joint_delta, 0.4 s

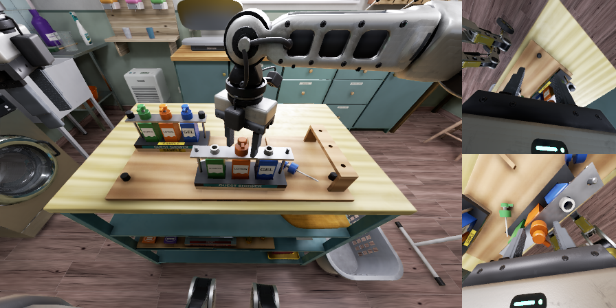R joints 106 15 -93 97 -75 89 111, 392 3 145, 0 0 -100, -49 -87 0, 56. L joints 118 74 -87 110 108 -115 -20, 350 351 244, 0 1 -100, 87 50 1, 56. Torso joints 382. Base. Head 5 46. Camera 120 7 396, 69 6 -72, 8 -100 0

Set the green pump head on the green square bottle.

R547555548513551566420500 L492393448491509539614488 B500500500
